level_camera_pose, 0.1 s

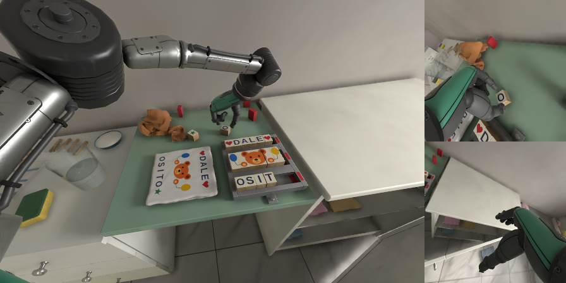R 452 64 32, 0 100 0, 24 0 97, 96, tips 15 -12 123, 21 106 124, 4 106 125, -13 107 122, -28 104 102. L 20 328 425, 0 100 1, 91 0 -41, 20, tips 15 -22 124, 15 -72 125, 6 -43 74, -10 -40 66, -22 -39 60. Base. Head 15 28. Camera 375, -5 70 72, 100 7 0
R613516258500600500524500597096t500500500i500500500m500500500r500500500l500500500 L505582356500600501591500459020t500500500i500500500m500500500r500500500l500500500 B500500500 E500500

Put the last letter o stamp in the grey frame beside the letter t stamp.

L505586356500600500591500459015t500497500i500504500
